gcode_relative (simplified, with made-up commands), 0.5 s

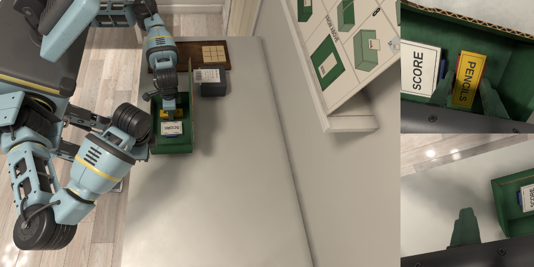R 420 -320 169, 0 0 -100, 4 100 0, 0. L 490 -65 30, 0 0 -100, -3 100 0, 43. Base. Camera 554 -651 898, 5 48 -87, 100 -5 3

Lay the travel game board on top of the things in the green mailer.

T1 G91 G1 X0.0 Y0.0 Z0.0 A0.0 B0.0 C0.0 S0.4
T2 G91 G1 X-1.9 Y22.1 Z76.6 A0.0 B0.0 C0.0 S59.8
